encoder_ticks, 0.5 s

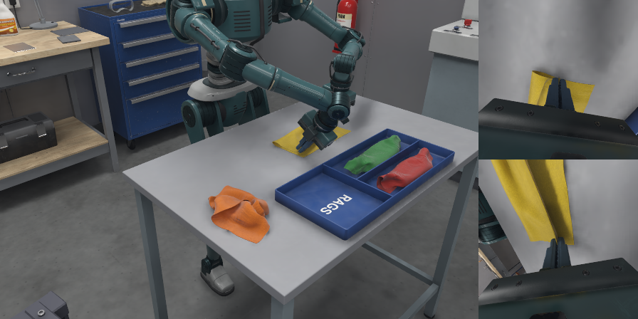R joints 77 13 -106 56 -68 93 -52, 438 -102 25, -56 -3 -83, 82 5 -56, 2. L joints 47 37 -68 107 -118 96 153, 380 138 22, -9 -1 -100, 100 -1 -9, 3. Torso joints 465. Base. Camera 1201 -1049 665, -65 58 -49, 67 74 -2
2920,2196,842,2690,1273,3110,1461,2,2586,2466,1277,3270,701,3137,3786,3,465,0,0,2048

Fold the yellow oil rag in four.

2921,2196,841,2692,1272,3110,1462,0,2577,2475,1269,3296,659,3122,3808,0,465,0,0,2048
